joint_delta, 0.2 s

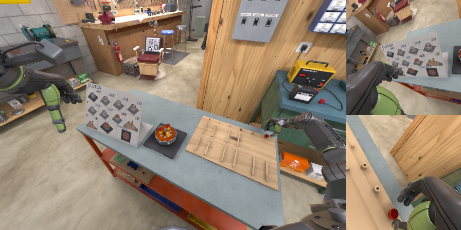R joints 27 62 -13 43 79 -49 -32, 461 -685 68, 0 -1 -100, 98 -19 0, 33, tips 15 23 124, 24 70 125, 6 71 125, -10 40 66, -22 39 59. L joints 103 53 -66 122 81 -101 65, 424 192 427, 0 0 -100, -100 0 0, 96, tips 15 12 123, 21 -106 124, 4 -106 125, -13 -107 122, -28 -104 102. Torso joints 462. Base. Camera 104 -21 657, 72 -16 -67, -22 -97 0

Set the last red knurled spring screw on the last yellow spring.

R488467595500422467488500t499500500i500500501m500500500r500500500l500500500 L499501499502499501501500 T501
